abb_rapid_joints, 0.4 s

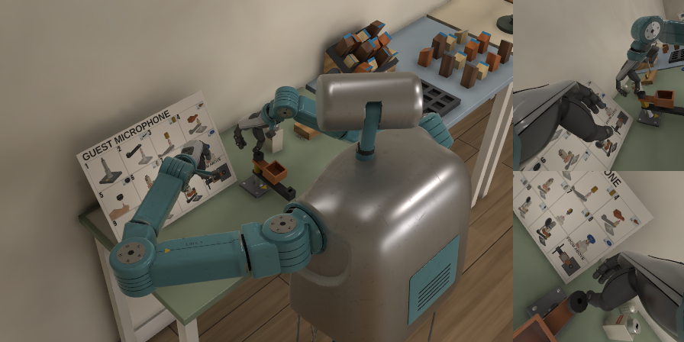R joints 53 22 -39 104 28 -89 29, 564 -118 126, 0 0 -100, 96 26 0, 29, tips 18 31 122, 24 75 125, 6 75 125. L joints 88 58 -83 119 71 -31 34, 507 98 222, 9 -45 -89, -75 56 -36, 37, tips 15 -20 125, 24 -73 125, 6 -73 125. Torso joints 269. Base. Camera -507 873 1379, 53 -50 -68, -69 -72 0
T_ROB_R: MoveAbsJ [52.6,21.9,-39.2,104.0,28.2,-89.2,29.3], vmax, fine, tool0;
T_ROB_R: g_MoveTo 29.1;
T_ROB_R: Set_thumb [18.2,31.0,122.0];
T_ROB_R: Set_index [23.9,74.9,125.1];
T_ROB_R: Set_middle [6.1,75.2,125.2];
T_ROB_L: MoveAbsJ [88.0,58.1,-83.2,118.8,70.8,-31.1,33.8], vmax, fine, tool0;
T_ROB_L: g_MoveTo 37.3;
T_ROB_L: Set_thumb [14.6,-20.4,124.7];
T_ROB_L: Set_index [23.6,-72.8,125.4];
T_ROB_L: Set_middle [6.1,-72.6,124.8];
Set_torso [268.9];
Set_base [0.0,0.0,0.0];

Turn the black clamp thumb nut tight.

T_ROB_R: MoveAbsJ [50.9,23.1,-41.3,109.0,31.3,-88.6,27.3], vmax, fine, tool0;
T_ROB_R: g_MoveTo 44.9;
T_ROB_R: Set_thumb [11.7,14.4,124.5];
T_ROB_R: Set_index [23.9,75.0,125.1];
T_ROB_R: Set_middle [6.1,74.6,125.2];
T_ROB_L: MoveAbsJ [87.9,58.2,-83.2,118.7,70.9,-30.9,33.6], vmax, fine, tool0;
T_ROB_L: g_MoveTo 36.7;
T_ROB_L: Set_thumb [14.7,-20.4,124.8];
T_ROB_L: Set_index [23.4,-72.1,125.3];
T_ROB_L: Set_middle [6.1,-73.0,124.8];
Set_base [-0.2,0.0,0.0];
